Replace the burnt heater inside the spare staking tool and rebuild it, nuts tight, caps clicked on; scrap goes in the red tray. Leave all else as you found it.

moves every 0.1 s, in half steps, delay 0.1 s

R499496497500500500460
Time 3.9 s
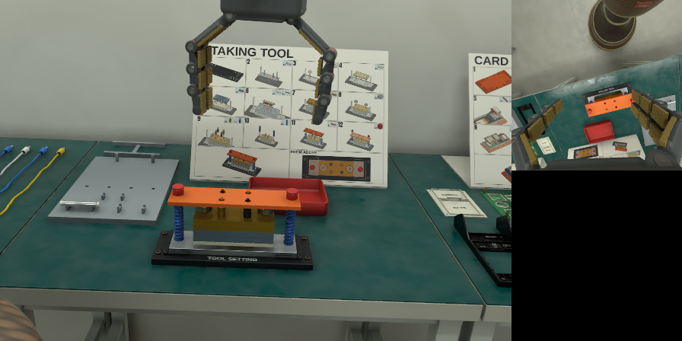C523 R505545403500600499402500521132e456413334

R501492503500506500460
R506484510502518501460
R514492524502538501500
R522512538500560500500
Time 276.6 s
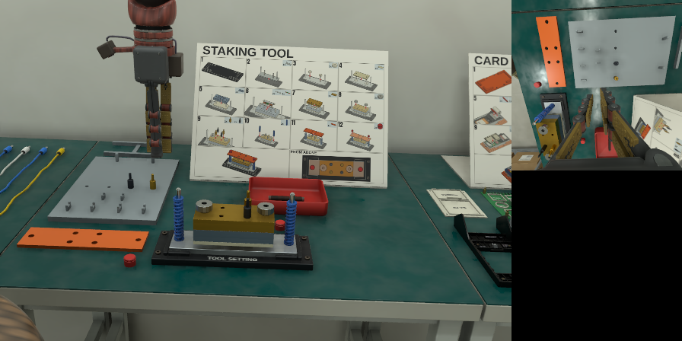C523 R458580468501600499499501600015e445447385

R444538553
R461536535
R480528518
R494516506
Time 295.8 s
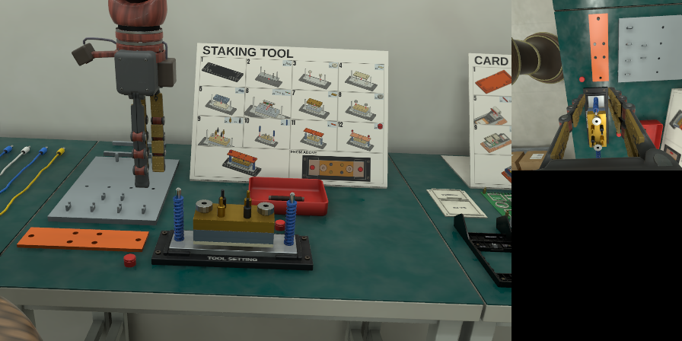C523 R460575430500600500499500600054e446428360

R405546512
R413556510
R430564505501498503500
R450566503
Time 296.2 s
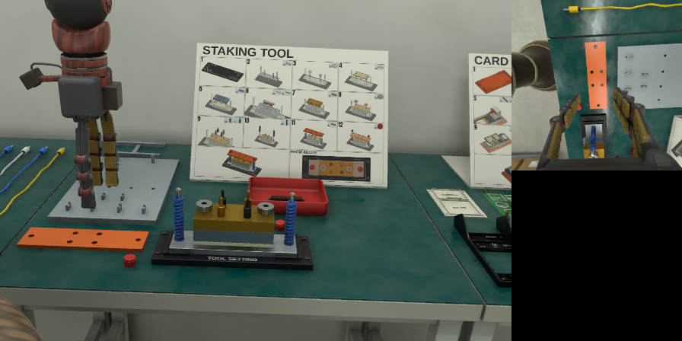C523 R440586433500600500499500600070e437433367

R476554502
R494540499
R502520497
hold
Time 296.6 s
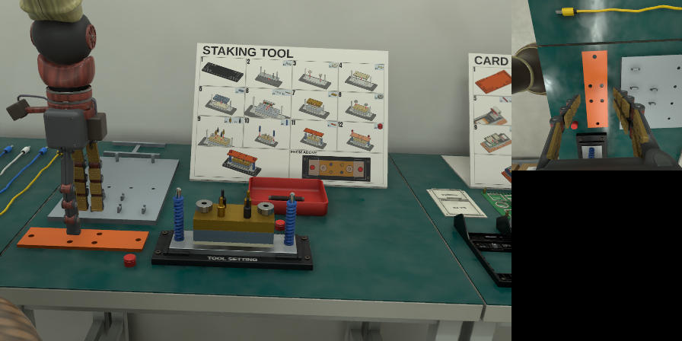C523 R435597433500600500499500600070e434441374

hold
hold
hold
hold
hold
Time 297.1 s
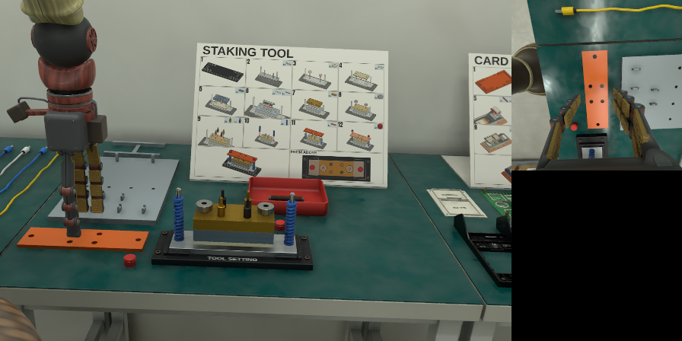C523 R435598433499600500499500600070e434441374

R504496498
hold
hold
hold
R499514497
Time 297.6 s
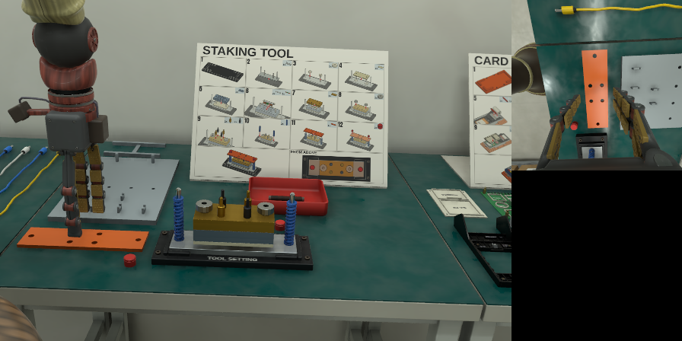C523 R436597433499600500499500600070e434441374

R499530497
R500534496
R501526498
R502514497
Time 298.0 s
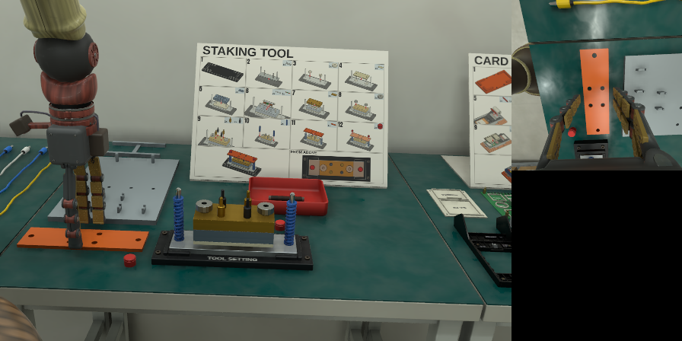C523 R435604433499600500499500600070e434445377

R502502497
hold
hold
R501496498500500500476
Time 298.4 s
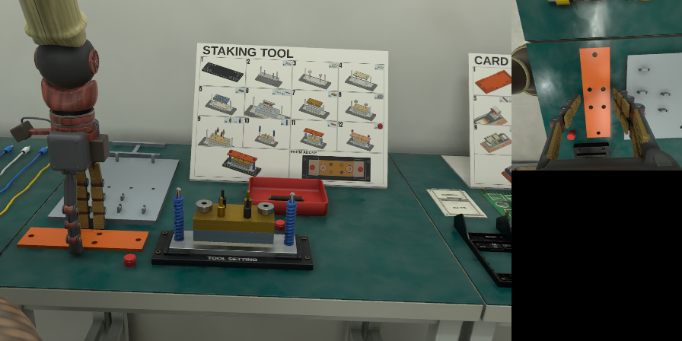C523 R435605433499600500499500600070e434446378

hold
hold
hold
hold
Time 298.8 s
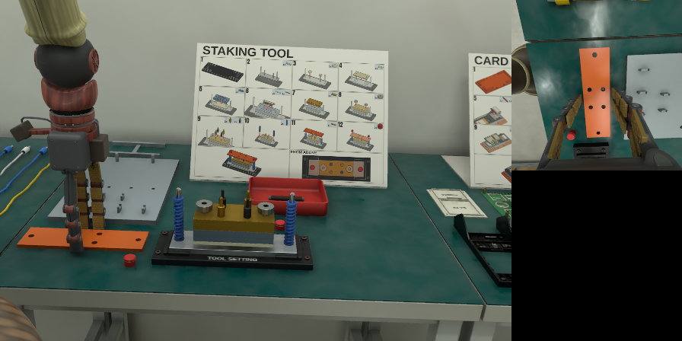C523 R435605433499600500499500600061e434446378

hold
hold
hold
hold
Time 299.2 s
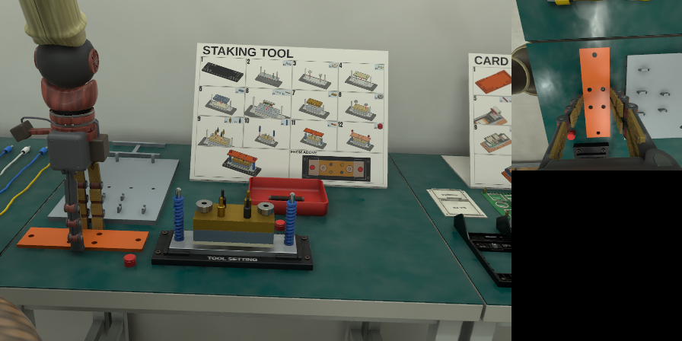C523 R435605433499600500499500600055e434446378

R501484498
R501468498
R501446498
R504428498
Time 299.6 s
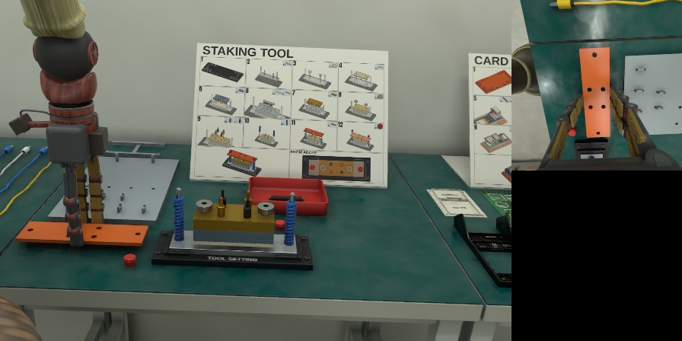C523 R435601433499600500499500600055e434444376

R513408498
R525400496
R544404496
R563414495
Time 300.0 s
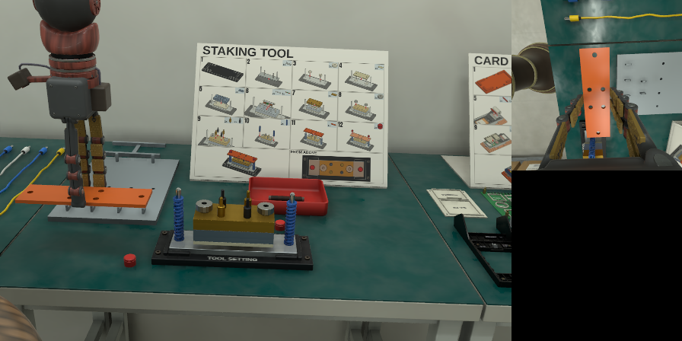C523 R439582433499600501498499600055e435433366

R580428493
R592440493
R601456494
R605468494
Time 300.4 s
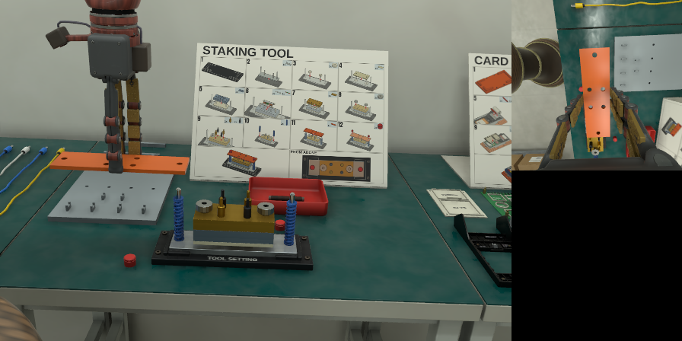C523 R456568432499600501498499600055e442426358

R609480492
R609490492
R607504491
R604512491
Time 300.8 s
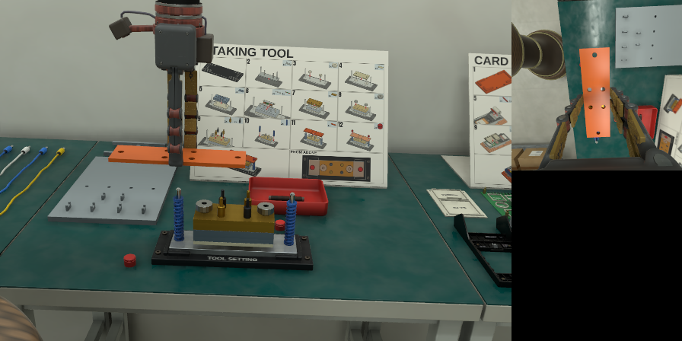C523 R478565430498600500499500600055e451426356

R590524492
R570530495
R542530495
R518522497
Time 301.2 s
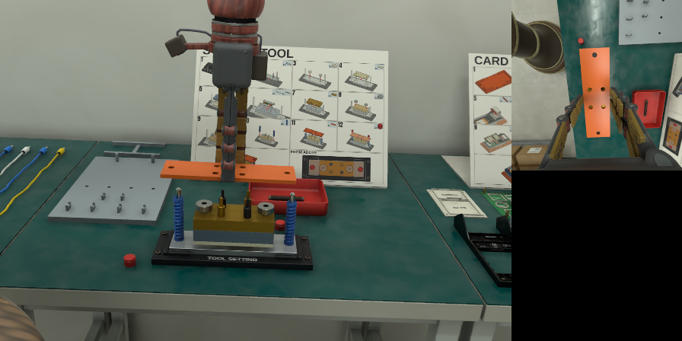C523 R496571429498600500499500600055e461430359

R504512498502500497500
hold
hold
R499496497
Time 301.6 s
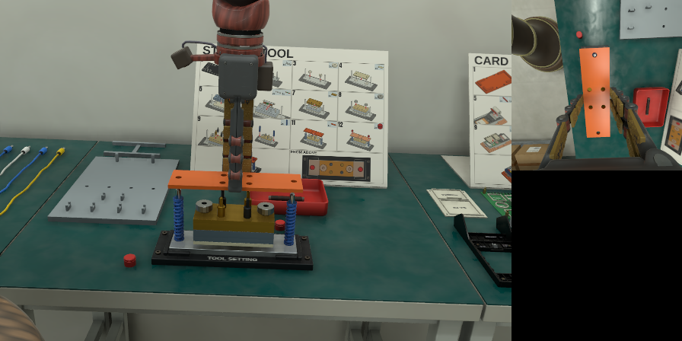C523 R497574429500600501499499600055e462432360

hold
hold
R498496499
R497496498
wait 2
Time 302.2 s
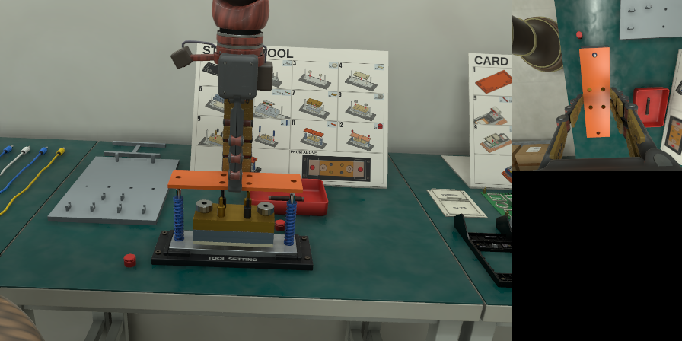C523 R497574429500600501499499600055e462432360

hold
R499510497
R498524499
R498526499
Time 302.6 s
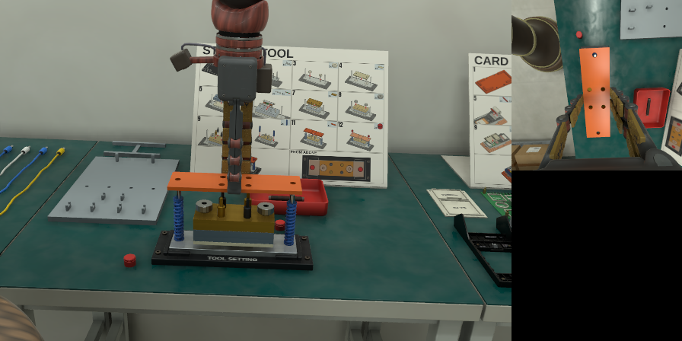C523 R497576429500600500499500600055e463432361

R498518499
R499514497
R499512497
R499506497
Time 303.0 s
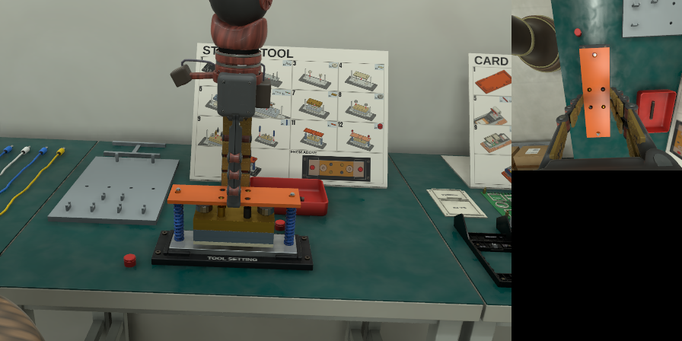C523 R497580429500600500499500600055e464435363

hold
hold
R498500499500500500515
hold
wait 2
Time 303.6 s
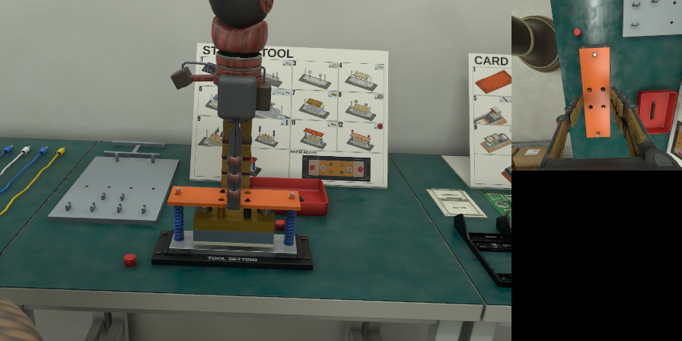C523 R497581429500600500499500600056e464436364

hold
hold
R499492497
R499478497
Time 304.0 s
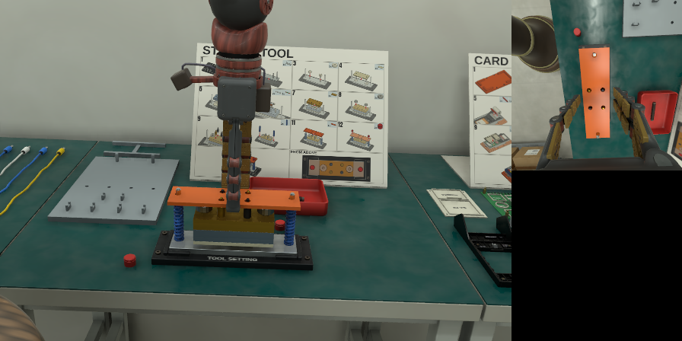C523 R497581429500600500499500600070e464436364

R501466498
R501472498
R499488497
hold
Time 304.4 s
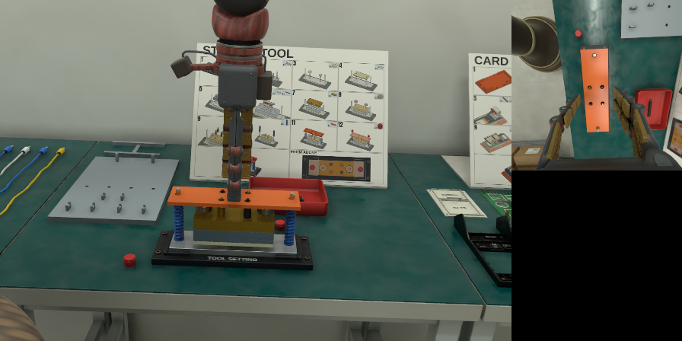C523 R497577429500600501499499600070e463434362

hold
R492480498500500500462
R481460493
R456452484
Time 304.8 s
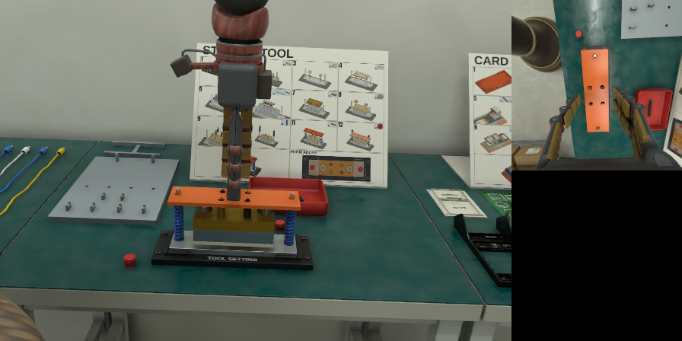C523 R496576429499600500499500600070e463433361

R431458476
R410472471
R400490470
R400516470
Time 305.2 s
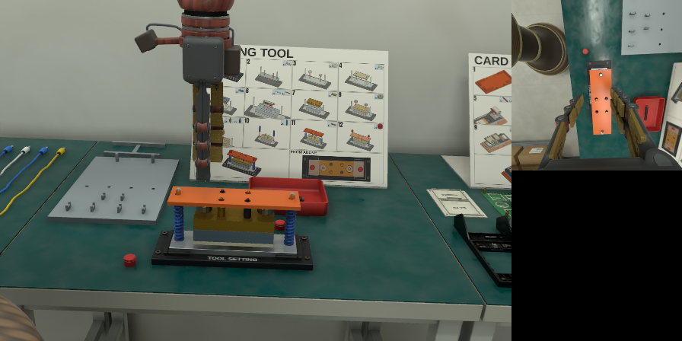C523 R483568425500600501499499600053e454426354

R408540472
R425564475
R442580480
R462588485
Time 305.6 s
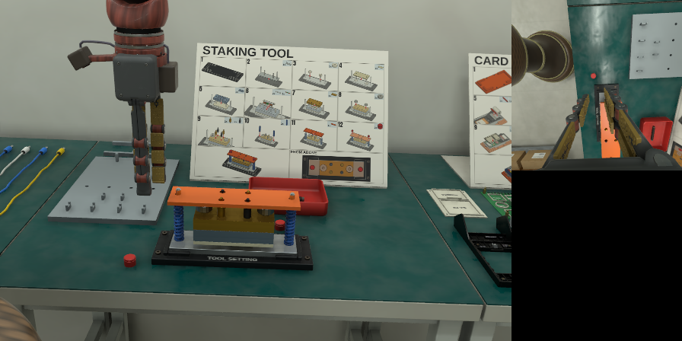C523 R464576419501600501499499600032e446426354

R478586490
R490566494
R498546496
R501524498
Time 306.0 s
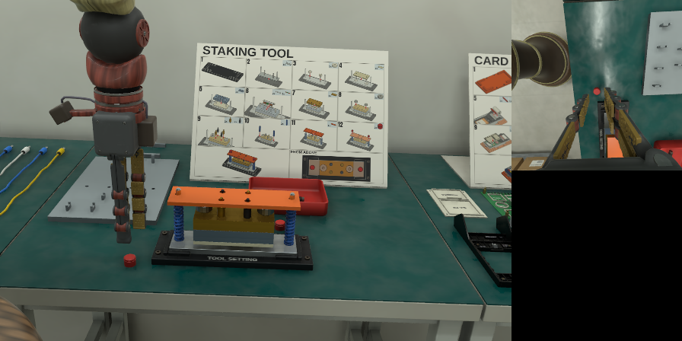C523 R458593417500600500499500600032e446435364

R500514496
R501504498
R502502497500500500500
hold
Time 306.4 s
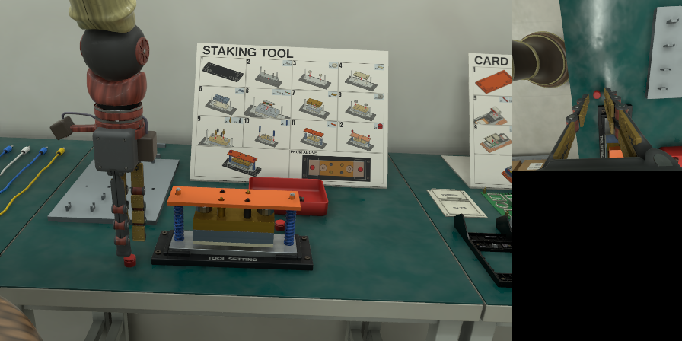C523 R457598417500600500499500600032e447437366

hold
R501496498
hold
hold
R501496498
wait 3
R502512497
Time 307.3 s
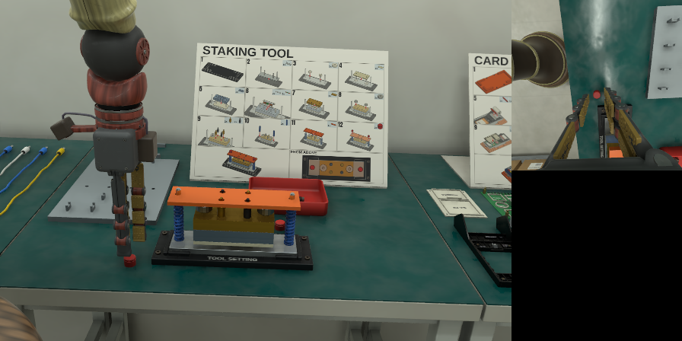C523 R457598417500600500499500600032e447437366

R502526497
R502532497
R503524499
R500514496
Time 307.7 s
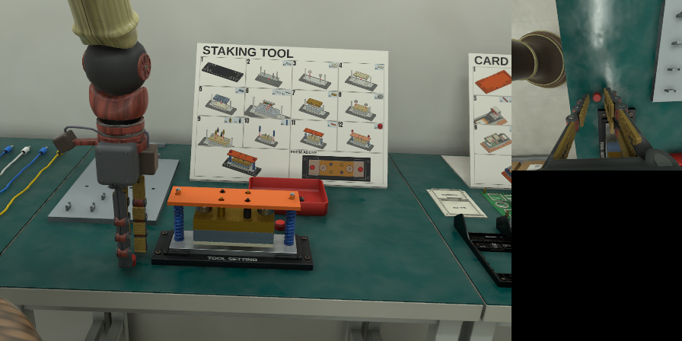C523 R458603417500600500499500600032e447441369

hold
R501496498
hold
hold
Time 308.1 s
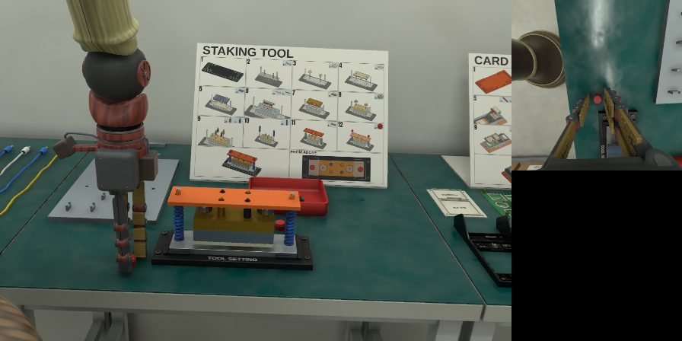C523 R458605417500600500499500600032e448442370

hold
R501498498500500500477
hold
hold
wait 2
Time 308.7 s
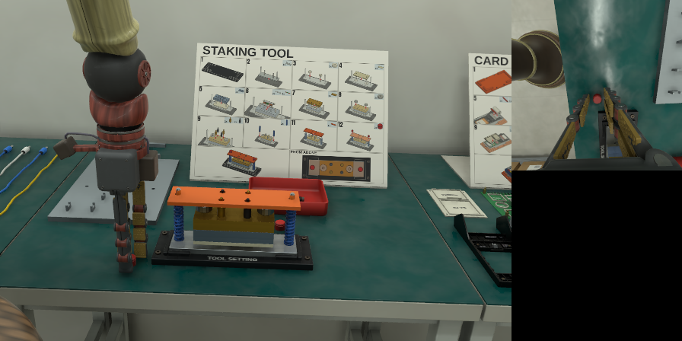C523 R458605417500600500499500600028e448442370

hold
hold
hold
R501496498500500500493
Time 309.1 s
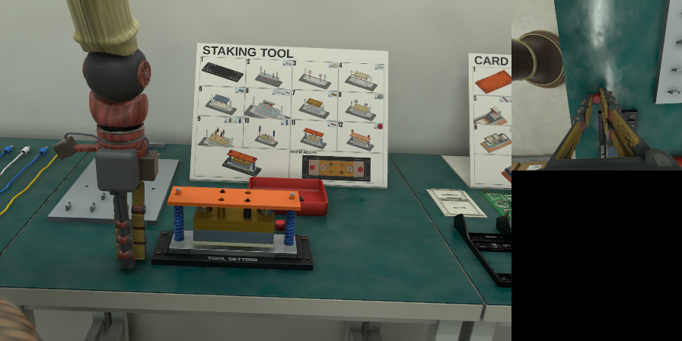C523 R458605417500600500499500600016e448442370

hold
R501486498
R501470498
R501446498
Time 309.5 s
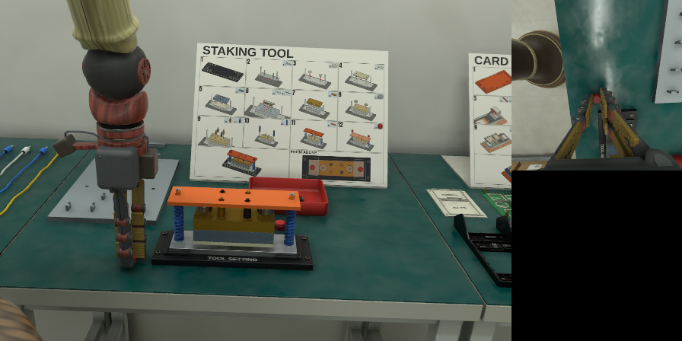C523 R458603417500600500499500600016e447442370

R504426498
R510408503
R518400508
R530398520
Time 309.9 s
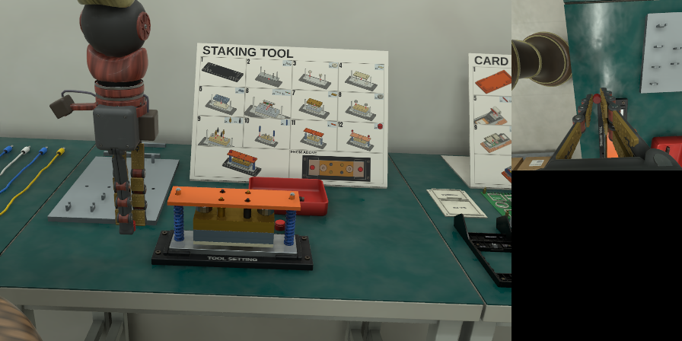C523 R459587418500600501499499600016e446432361

R542406527
R553422533
R560442537
R554468531
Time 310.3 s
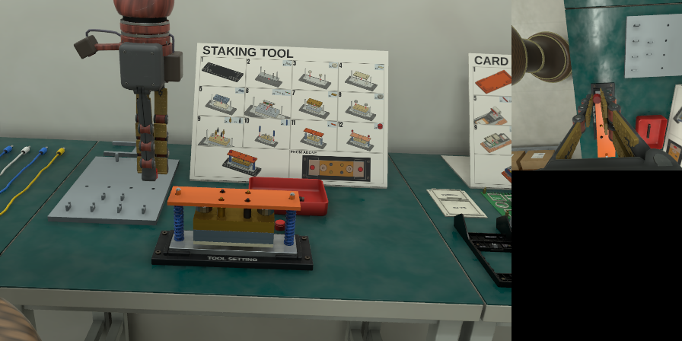C523 R468569424500600500499500600016e447425354

R538492522
R521502512
R510500503
hold
